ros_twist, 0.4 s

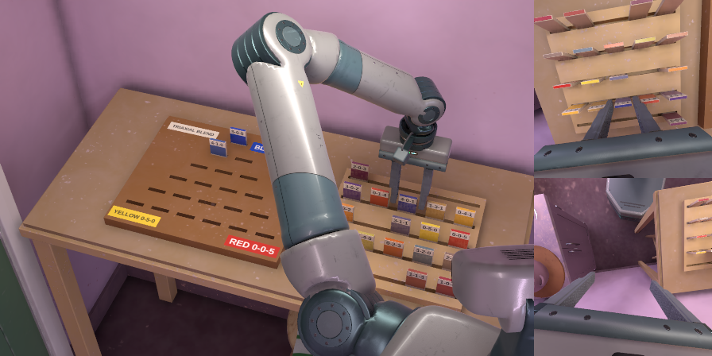R 681 -21 241, 0 0 -100, 0 100 0, 128. L 550 379 71, 0 0 -100, -28 96 0, 46. Base. Camera -500 -86 1316, 54 43 -72, 59 -81 -3

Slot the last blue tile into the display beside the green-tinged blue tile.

right_twist: {linear: {x: 0.000, y: 0.000, z: 0.000}, angular: {x: 0.00, y: 0.00, z: 0.00}}
right_gripper: {position: 0.128}
left_twist: {linear: {x: 0.001, y: -0.001, z: -0.006}, angular: {x: -0.01, y: 0.01, z: 0.00}}
left_gripper: {position: 0.029}
cmd_vel: {linear: {x: 0.000, y: 0.000}, angular: {z: 0.000}}
